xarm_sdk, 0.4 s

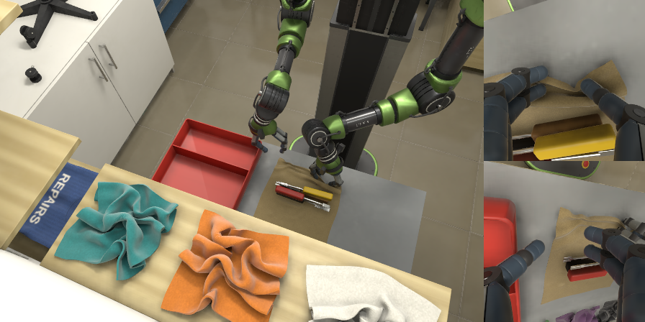R 281 -193 88, 6 34 -94, -26 91 31, 44, tips 0 -31 145, 12 30 147, -12 30 147. L 300 3 17, -1 -1 -100, 35 94 -1, 37, tips 0 27 145, 12 -26 147, -12 -28 147. Base. Camera 891 22 1183, -42 -24 -88, -37 93 -8
right.set_servo_cartesian([281.2, -193.3, 87.7, 161.8, 8.4, -166.7])
right.set_gripper_position(295)
right.move_thumb(0.0, -31.0, 145.1)
right.move_index(11.5, 30.1, 146.7)
right.move_middle(-11.5, 29.6, 146.6)
left.set_servo_cartesian([300.5, 3.5, 17.3, -179.2, 0.0, 159.3])
left.set_gripper_position(251)
left.move_thumb(0.0, 27.2, 145.3)
left.move_index(11.5, -26.3, 146.9)
left.move_middle(-11.5, -28.0, 147.0)
base.move(0.0, 0.0, 0.0)

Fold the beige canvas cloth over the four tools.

right.set_servo_cartesian([281.5, -193.1, 87.7, 161.8, 8.3, -166.7])
right.set_gripper_position(296)
right.move_thumb(0.0, -31.5, 144.9)
right.move_index(11.5, 30.2, 146.6)
right.move_middle(-11.5, 29.4, 146.6)
left.set_servo_cartesian([300.2, 4.0, 14.6, -179.1, -0.1, 159.3])
left.set_gripper_position(70)
left.move_thumb(0.0, 11.1, 140.1)
left.move_index(11.5, -13.0, 143.4)
left.move_middle(-11.5, -14.3, 143.4)
base.move(0.1, 0.1, 0.0)
